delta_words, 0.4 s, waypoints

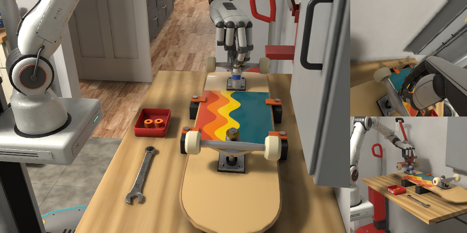R 173 432 1084, -1 97 -26, 34 -24 -91, 8, tips 21 52 176, 34 80 177, 9 83 178, -15 61 80, -31 60 72. Base. Camera 573, -2 50 87, 100 4 0

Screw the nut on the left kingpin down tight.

R down 1 near 1 tipnear 1 cw 13 tipright 2 close 8t504525491i498491496m499487494r500500500l501499501 B500500500
